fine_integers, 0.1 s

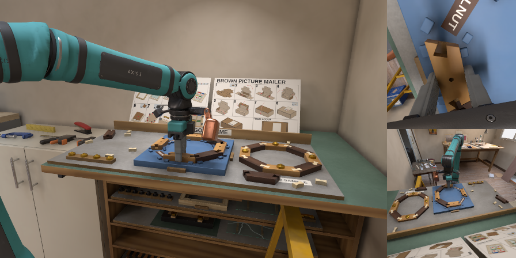R 502 -103 51, 0 0 -100, 98 21 0, 35. Base. Camera -138 -460 338, 87 42 -26, 44 -90 1
50242,-10266,5062,-19787,-24398,-30,3537,0,0,0

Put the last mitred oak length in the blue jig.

50253,-10328,4954,-19787,-24402,-19,4537,-16,17,-1
